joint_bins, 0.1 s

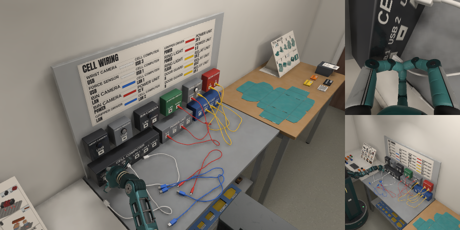R joints 115 48 62 36 -39 153, -141 -684 40, 5 -62 -78, 13 78 -61, 0, tips 0 -5 135, 8 5 138, -9 5 137. Torso joints 485. Base. Camera 178 8 976, -58 -54 -61, -69 73 1

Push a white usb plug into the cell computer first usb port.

128 129 127 128 129 127 2 128 128 128 128 128 128 128 128 128 128 128 128 128
